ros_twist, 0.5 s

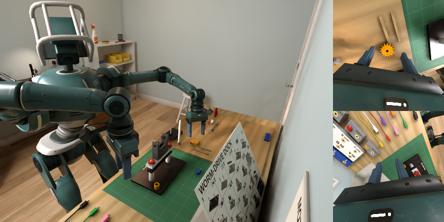R 526 -202 238, 0 0 -100, -92 40 0, 38. L 517 351 76, 15 -18 -97, -53 -84 7, 72. Base. Camera 859 -525 637, -47 77 -42, 85 53 3

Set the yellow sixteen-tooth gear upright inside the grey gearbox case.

right_twist: {linear: {x: 0.000, y: 0.000, z: 0.000}, angular: {x: 0.00, y: 0.00, z: 0.00}}
right_gripper: {position: 0.038}
left_twist: {linear: {x: -0.005, y: 0.001, z: -0.012}, angular: {x: 0.00, y: 0.01, z: 0.02}}
left_gripper: {position: 0.072}
cmd_vel: {linear: {x: 0.000, y: 0.000}, angular: {z: 0.000}}
